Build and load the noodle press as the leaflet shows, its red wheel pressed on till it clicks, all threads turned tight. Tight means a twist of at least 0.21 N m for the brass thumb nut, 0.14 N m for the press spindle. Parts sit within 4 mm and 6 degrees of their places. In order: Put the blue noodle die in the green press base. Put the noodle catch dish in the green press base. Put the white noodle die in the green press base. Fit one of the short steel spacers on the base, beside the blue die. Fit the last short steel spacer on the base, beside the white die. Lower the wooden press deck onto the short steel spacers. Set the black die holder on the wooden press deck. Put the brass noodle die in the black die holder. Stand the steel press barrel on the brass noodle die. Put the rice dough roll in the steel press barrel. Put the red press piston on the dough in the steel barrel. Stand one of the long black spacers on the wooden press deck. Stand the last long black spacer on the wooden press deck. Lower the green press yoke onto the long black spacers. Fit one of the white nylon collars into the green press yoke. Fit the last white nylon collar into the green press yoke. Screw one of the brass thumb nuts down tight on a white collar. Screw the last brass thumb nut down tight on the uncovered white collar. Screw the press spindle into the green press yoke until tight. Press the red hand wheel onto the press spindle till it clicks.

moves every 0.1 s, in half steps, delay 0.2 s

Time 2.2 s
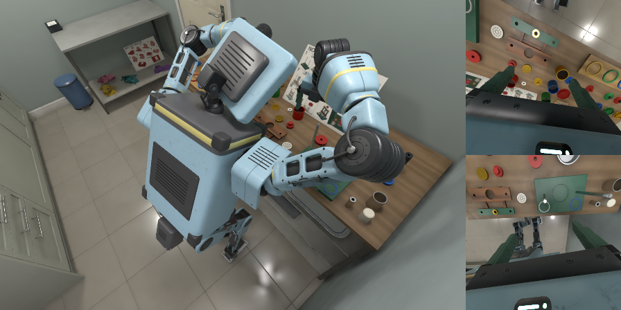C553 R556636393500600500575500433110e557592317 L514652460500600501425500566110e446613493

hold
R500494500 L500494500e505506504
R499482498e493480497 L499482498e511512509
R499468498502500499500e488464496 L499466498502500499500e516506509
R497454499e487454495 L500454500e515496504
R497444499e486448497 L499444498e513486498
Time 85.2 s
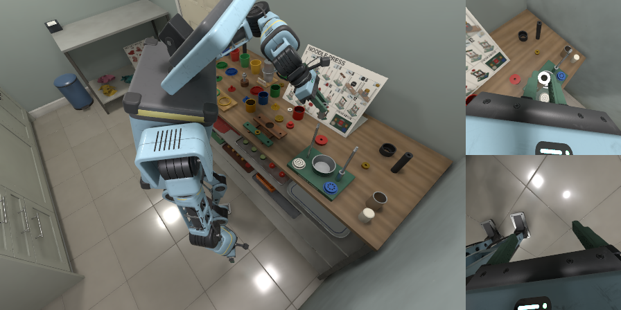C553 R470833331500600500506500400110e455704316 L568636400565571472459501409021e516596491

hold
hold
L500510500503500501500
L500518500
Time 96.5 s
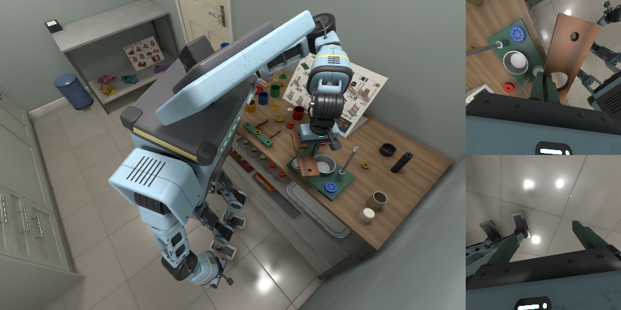C553 R454833300500600500462500407110e434704293 L555658370501600500400501494006e564593446

L577456549498456501500
L583468550498458501500e486498544
L583480550500458500500
L573494546502458499500
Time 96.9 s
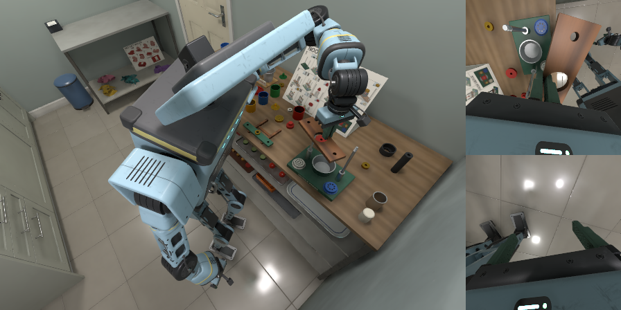C553 R454833300500600500462500407110e434704293 L569647379500600499407500464006e561590455

L549514532501464497500
L526526516499474498500
L509520506500486500500
hold
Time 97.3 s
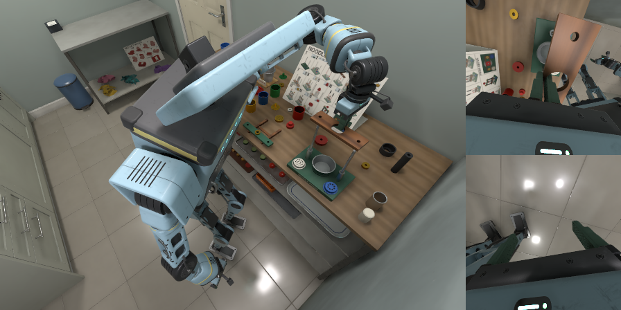C553 R454833300500600500462500408110e434704292 L582648388501600499421500438006e559592462

L499500498
hold
L500502500
L500510500500502500500
L502516499501502502500
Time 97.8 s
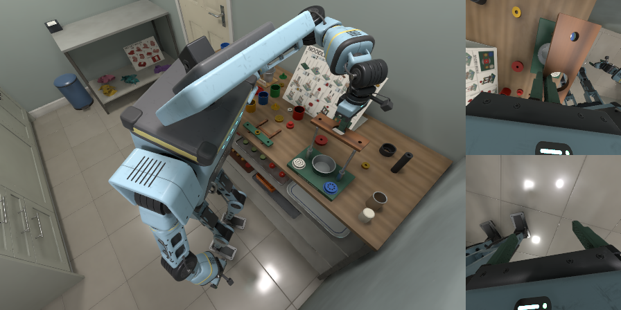C553 R454833300500600500462500408110e434704292 L583649388501600499424500435006e560593462

L502518499
L501516497
L499514498
L500514500
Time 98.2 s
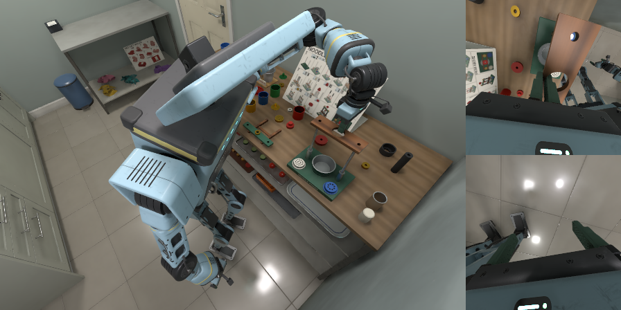C553 R454833300500600500462500408110e434704292 L583652388500600500423500436006e560594462

L500514500
L500512500
L500506500
L500502500
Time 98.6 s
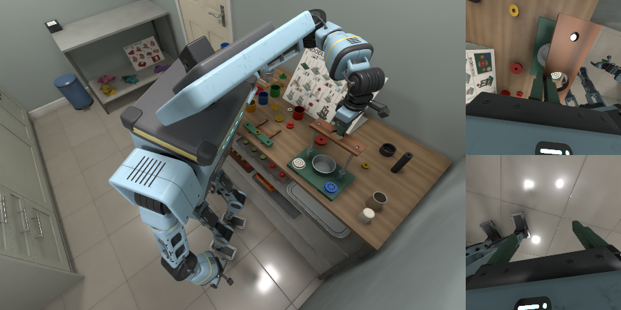C553 R454833300500600500462500408110e434704292 L583655388500600500423500436006e561596462

hold
hold
L498522501
L498544501498502501500e504514502
L500562500e507520500
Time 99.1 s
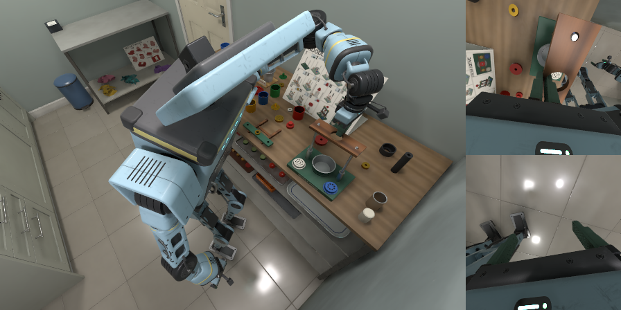C553 R454833300500600500462500408110e434704292 L583656388500600500423500436006e561596462

L499590503503500501500e513530494
L499592503
L499596503
L499594503
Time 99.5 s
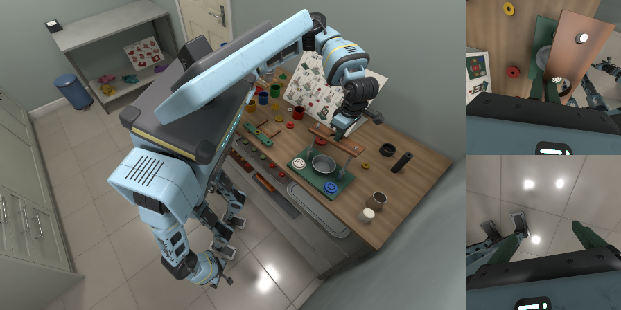C553 R454833300501600500462500407110e434704293 L583665388499600497423498437007e562599462

L499598506
L499598506
L499580503
L502532499
